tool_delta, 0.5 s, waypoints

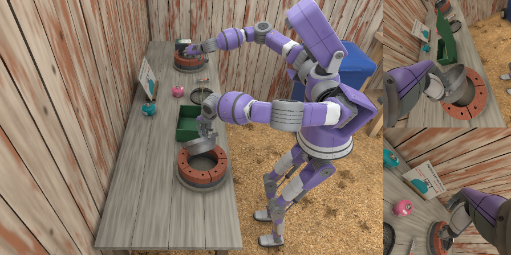R 13 795 1534, 3 80 60, -95 -16 26, 62, tips 15 8 124, 21 85 126, 4 85 125, -12 85 122. L 80 829 866, 10 97 -24, 36 -26 -90, 0, tips 15 -42 123, 20 -54 125, 4 -53 125, -13 -55 121. Base. Camera 1109, 0 67 74, 100 -1 0

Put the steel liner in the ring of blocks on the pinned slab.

R500500500500500500501t500500500i500500500r500500500 L505521614557497499500t498470484i499526485m501508496r501505498 B500500500
